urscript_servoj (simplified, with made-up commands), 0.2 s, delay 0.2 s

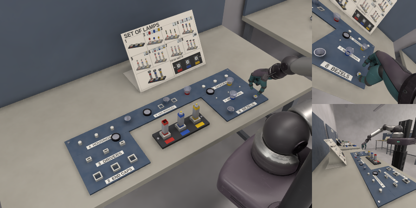R joints 109 77 63 100 -73 25 -9, 361 -410 62, 0 0 -100, 98 -19 0, 18, tips 15 24 124, 15 70 126, 6 43 74, -10 41 66, -22 40 59. Torso joints 807. Camera -89 574 962, 55 -46 -70, -67 -75 -3
servoj([1.9040, 1.3376, 1.1018, 1.7385, -1.2770, 0.4338, -0.1655])
rq_move(207)
set_thumb([0.015, 0.024, 0.124])
set_index([0.015, 0.070, 0.126])
set_middle([0.006, 0.043, 0.074])
set_ring([-0.010, 0.041, 0.066])
set_little([-0.022, 0.040, 0.059])
set_torso([0.807])

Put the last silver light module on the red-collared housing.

servoj([1.8996, 1.4022, 1.0806, 1.6833, -1.2812, 0.4306, -0.2346])
rq_move(208)
set_ring([-0.010, 0.041, 0.065])
